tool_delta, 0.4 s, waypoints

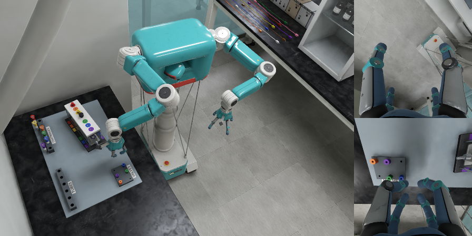R -188 1356 813, 0 100 1, 22 -1 97, 30, tips 0 -22 123, 22 0 123, 0 21 123, -22 0 123. L 374 1331 1014, 0 100 0, -90 0 -44, 126, tips 0 73 123, 73 0 123, 0 -73 123, -73 0 123. Base. Camera 1483, 7 79 61, 100 -9 0

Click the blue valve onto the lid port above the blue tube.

R465479557501500503499t500500500i500500500m500500500r501500500 L500500500 B500500500
